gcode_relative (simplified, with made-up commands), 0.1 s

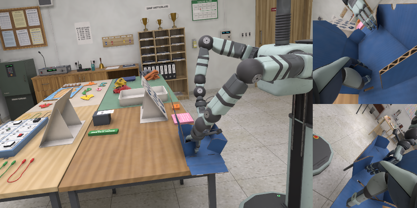R 410 -124 823, -3 -14 -99, 14 98 -14, 81, tips 13 -10 103, 17 89 104, 3 90 105, -10 90 102. L 521 92 794, 1 -3 -100, -30 95 -4, 7, tips 14 -36 102, 18 -68 106, 2 -44 105, -11 -53 101. Base. Camera 747 1166 1355, -6 -96 -27, -99 9 -10

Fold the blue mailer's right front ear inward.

T1 G91 G1 X6.1 Y-17.9 Z-2.4 A1.3 B-0.6 C-1.0 S80.6
T2 G91 G1 X0.0 Y0.0 Z0.0 A0.0 B0.0 C0.0 S0.4
